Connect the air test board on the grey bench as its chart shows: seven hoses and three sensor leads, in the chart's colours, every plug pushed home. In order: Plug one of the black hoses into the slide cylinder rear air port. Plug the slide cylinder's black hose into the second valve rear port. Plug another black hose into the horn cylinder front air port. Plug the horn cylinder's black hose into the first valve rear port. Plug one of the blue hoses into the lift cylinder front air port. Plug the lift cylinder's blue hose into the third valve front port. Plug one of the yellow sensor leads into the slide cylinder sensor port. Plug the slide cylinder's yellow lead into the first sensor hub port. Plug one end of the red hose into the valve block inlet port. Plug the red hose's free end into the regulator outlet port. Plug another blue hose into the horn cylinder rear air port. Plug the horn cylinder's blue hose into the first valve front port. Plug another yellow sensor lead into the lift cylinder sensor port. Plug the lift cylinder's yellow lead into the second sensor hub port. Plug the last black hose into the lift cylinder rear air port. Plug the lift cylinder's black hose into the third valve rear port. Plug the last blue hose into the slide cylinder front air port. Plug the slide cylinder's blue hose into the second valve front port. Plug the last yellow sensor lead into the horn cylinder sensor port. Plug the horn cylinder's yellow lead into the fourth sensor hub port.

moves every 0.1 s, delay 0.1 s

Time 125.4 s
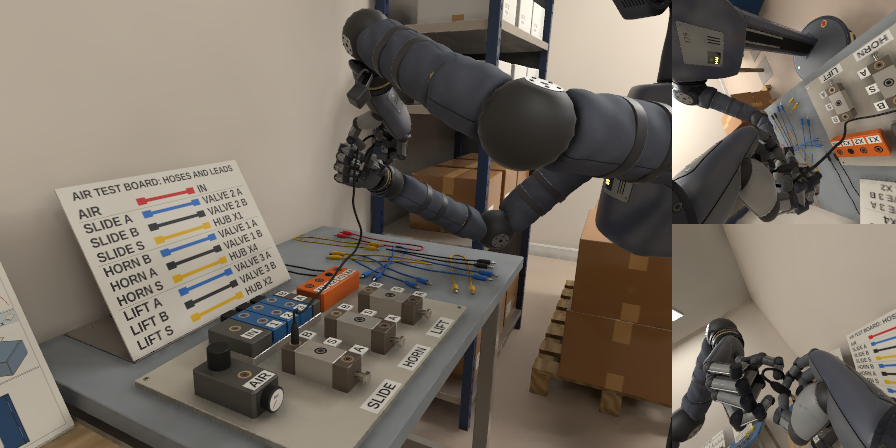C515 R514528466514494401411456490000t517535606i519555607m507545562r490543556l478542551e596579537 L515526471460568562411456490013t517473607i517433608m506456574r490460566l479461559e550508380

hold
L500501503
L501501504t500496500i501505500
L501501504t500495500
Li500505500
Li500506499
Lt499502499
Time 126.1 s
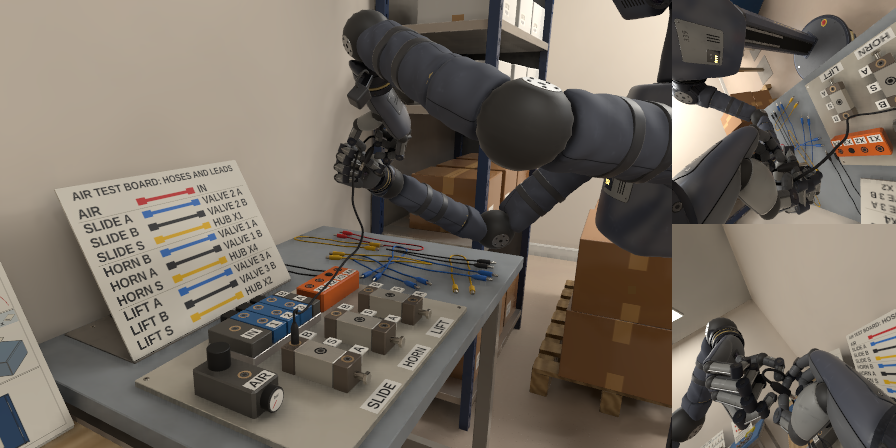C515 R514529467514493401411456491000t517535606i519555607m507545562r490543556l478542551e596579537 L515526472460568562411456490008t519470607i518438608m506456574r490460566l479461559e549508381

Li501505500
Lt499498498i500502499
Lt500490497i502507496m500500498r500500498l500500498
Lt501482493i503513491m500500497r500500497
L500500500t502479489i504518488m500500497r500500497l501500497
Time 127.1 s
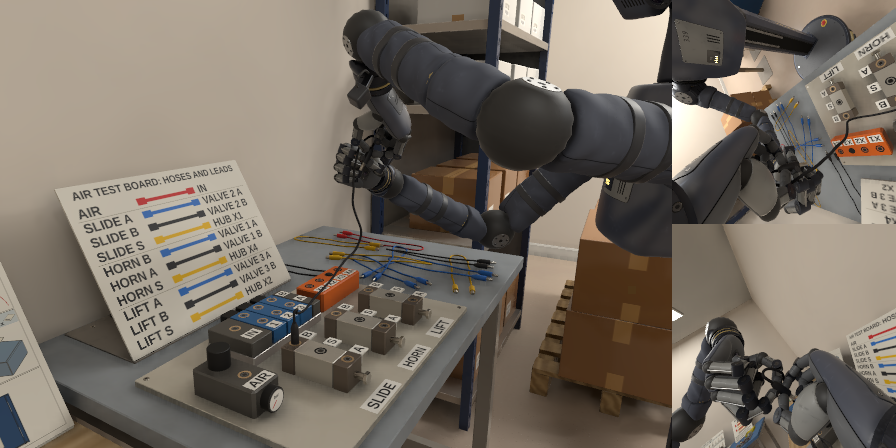C515 R514529466514493401411456490000t517535606i519555607m507545562r490543556l478542551e596579537 L515526472460568562411456491001t518465606i519443608m507456568r490460561l479460555e549508381

Rt500495502i498508501m500499507l501498507 Lt502479487m500500497r500499497l500500498
Rt500493501i498510501m500499508r500499508l501499505
Rt500493501i498510501m499500506r500499505l500499503 Lt502479486i504521484m500500497r500499498l500499498
Ri499507500m499499503r500499503l500500502
Rt500500499m500500502r500500501
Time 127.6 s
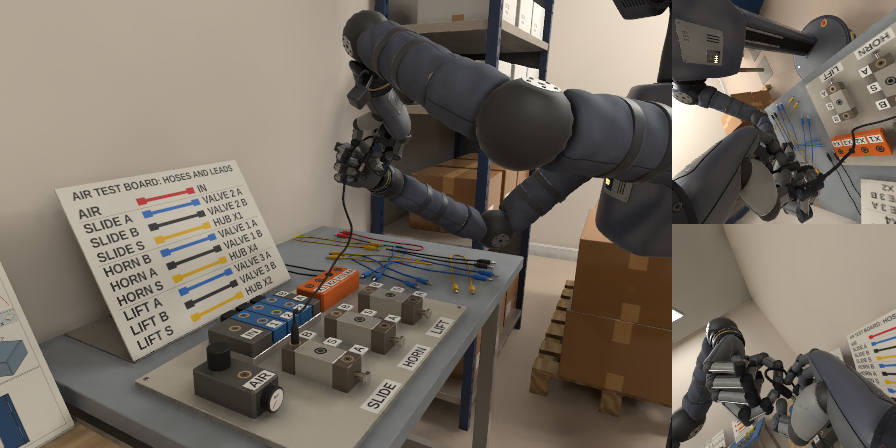C515 R514528466514493401411456490011t517528607i517566608m506543573r490540565l479539557e596579537 L515526472460568562411456491000t519465607i519444609m507456564r490459557l478460552e549508381

R500500502t500499500i499505500r500500501l500500502 Lt502478485i505522484m500499499r500499499l500499499
R500501511
R500503521t500498500
R502504524i500499500
R505505522i500497500
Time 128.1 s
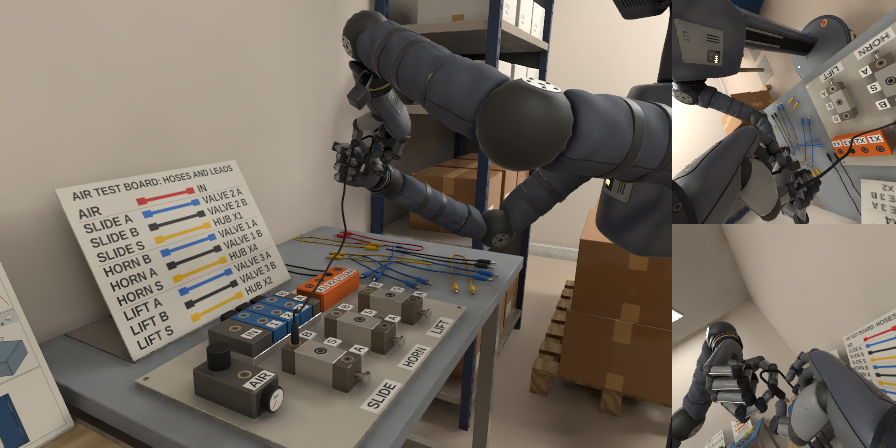C515 R514529472514494401411456491016t517526607i517571608m507543575r490540566l478539559e597579539 L515526472460568562411456491001t519465607i518444609m507455563r490458556l478458551e549508381

R504503513
Ri500498500
hold
Ri500499500
hold
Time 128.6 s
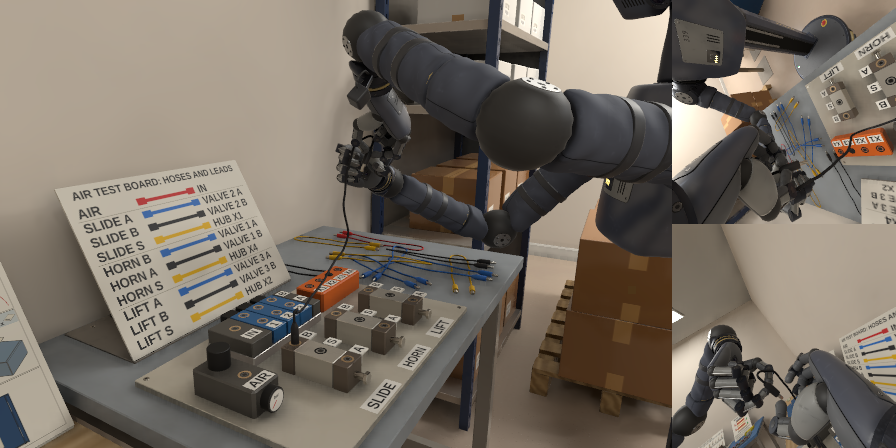C515 R515530477514494401411456490015t517526606i517568608m507543575r490540566l478539559e599580541 L515526472460568562411456491001t519465607i518444609m507455563r490458556l478458551e549508381

hold
hold
hold
hold
hold
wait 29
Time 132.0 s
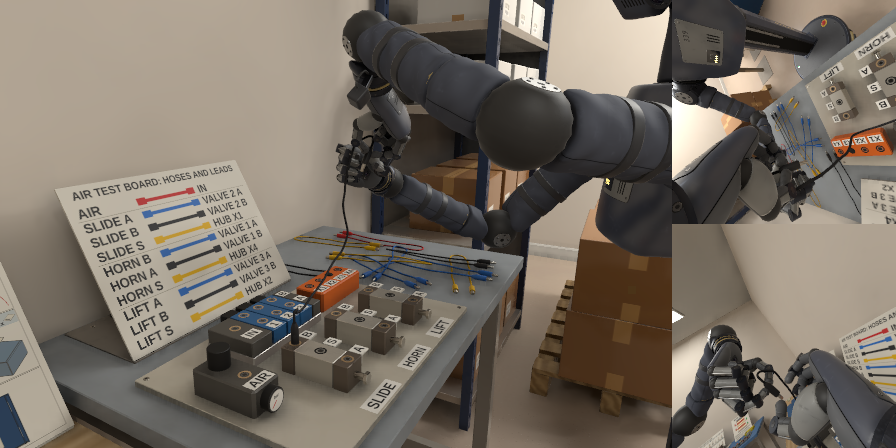C515 R515530477514494401411456490014t517526606i517568608m507543575r490540566l478539559e599580541 L515526472460568562411456491001t519465607i518444609m507455563r490458556l478458551e549508381

hold
hold
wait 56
R501503516 L495503498501495500500
R503506531501500500500 L490507495503490499500
R512510533505498503500 L486510493505486499500
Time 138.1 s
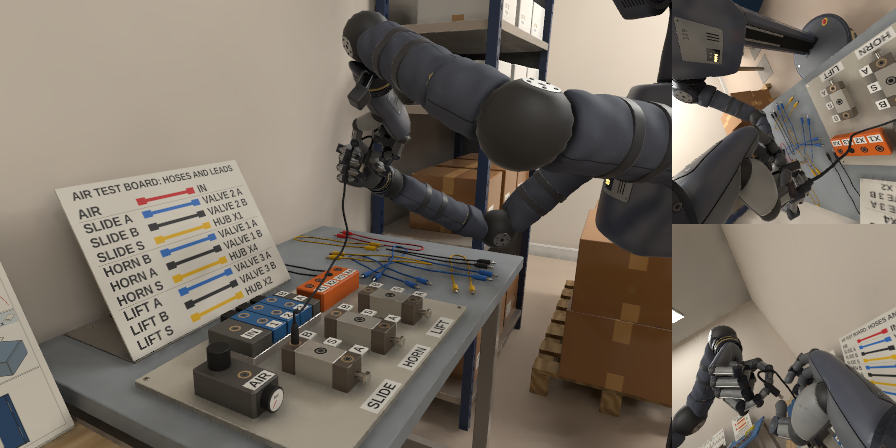C515 R515531480514494401411456490014t517526606i517568608m507543575r490540566l478539559e600580542 L514527472458568561411456488001t519465607i518444609m507455563r490458556l478458551e549508380

R522514529510496506500 L484511492506484499500
R527516524513494508500 L484512492505483499500
R527516521515493509500 L484511492505483500500e507505484
R527516519515493509500 L483512492506483500500
R527516519515493509500 L483512492506483499500
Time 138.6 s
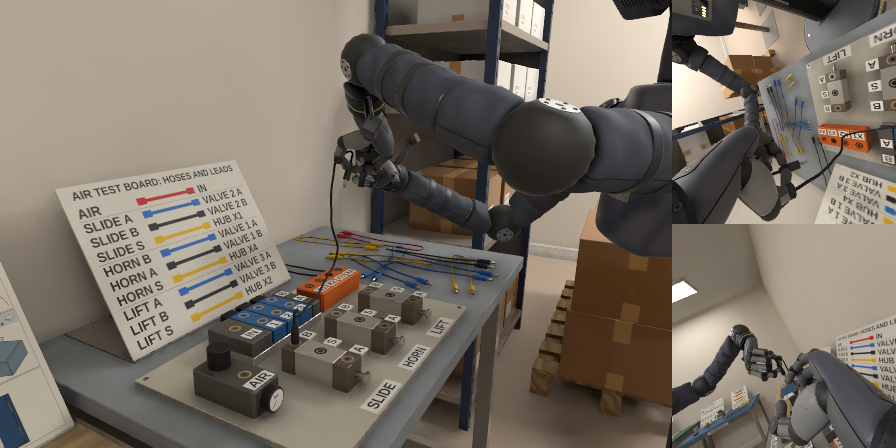C515 R526539495521514403417450475014t517526606i517568608m507543575r490540566l478539559e607579555 L505533468442563552419460458001t519465607i518444609m507455563r490458556l478458551e552513372

R527516519515493509500 L483512492506483499500
R527516518515493509500e514491522 L483511492505482499500
R528516518515493509500e515490522 L483512493505483499500
R528516518514493509500 L483511493506483500500
R527516518514493509500 L483512493506483500500
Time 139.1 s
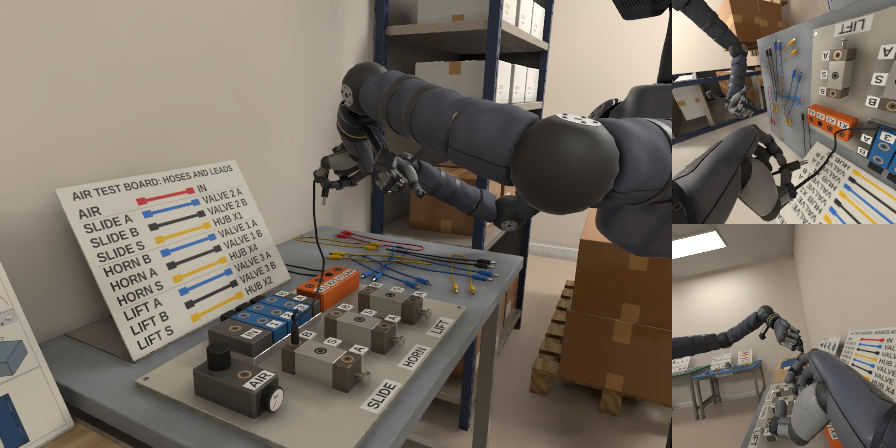C515 R542550506527545415431448450014t517526606i517568608m507543575r490540566l478539559e615575567 L494539463429560537437468429001t519465607i518444609m507455563r490458556l478458551e555516367

R527516518515493509500 L483511493505483499500
R527516518515494509500 L483511492505483499500
R528517518515494508500 L482512493505482500500
R528516518515493508500 L482512493505482500500e500500499
R528516517515493509500 L483511493506483499500e499499500
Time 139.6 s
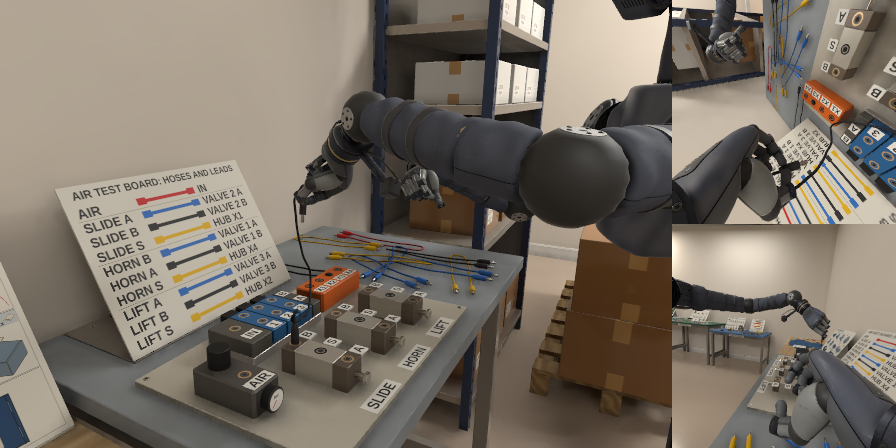C515 R557560516526571435446455429014t517526606i517568608m507543575r490540566l478539559e626571576 L484546458420558517464477410001t519465607i518444609m507455563r490458556l478458551e556519365

R528517517515493509500 L482510493506483500500
R528517517515493508500 L482511493505483500500
R528517517514493509500 L482511493505483499500
R529517517514493509500 L482512493506483499500
R529517517515494508500 L482513494506483500500
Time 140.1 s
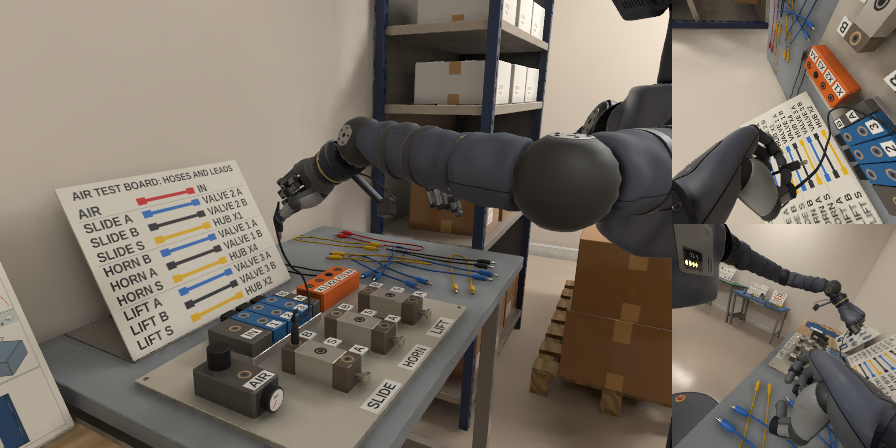C515 R573570527519590461463469412014t517526606i517568608m507543575r490540566l478539559e640566584 L474552453419559496495488401001t519465607i518444609m507455563r490458556l478458551e555521367

R529517517515494508500 L482516493505483500500
R529518517515493509500 L486524494504486499500
R528519517514493509500 L490533496503490499500
R525524515513494507500 L494535498501494500500
R520530512511496505500 L497534499
